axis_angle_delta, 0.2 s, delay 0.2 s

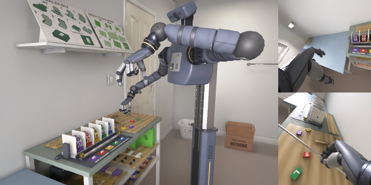R 321 -440 72, -4 17 -98, 92 39 3, 3, tips 16 37 125, 22 57 126, 4 54 126, -13 52 122, -28 53 109. L 481 328 415, 0 0 -100, -100 0 0, 90, tips 15 6 124, 24 -99 125, 7 -99 125, -10 -40 66, -21 -39 60. Base. Camera 678 1040 492, -29 -94 -16, -95 30 0

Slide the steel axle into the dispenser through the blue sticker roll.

right position: -1.4 0.2 -0.1; rotation: 0.00 0.00 -1.00 21.9; gripper: 0.0; thumb: 0.1 1.1 -0.4; index: 0.0 -0.6 -0.2; middle: 0.0 -0.3 -0.1; ring: 0.0 -0.1 0.0; little: 0.0 0.1 0.0
left position: 0.0 0.0 0.0; rotation: -0.31 -0.94 -0.12 0.1; gripper: 9.0; thumb: 0.0 0.0 0.0; index: 0.0 0.0 0.0; middle: 0.0 0.0 0.0; ring: 0.0 0.0 0.0; little: 0.0 0.0 0.0
base: 0.0 0.0 0.0
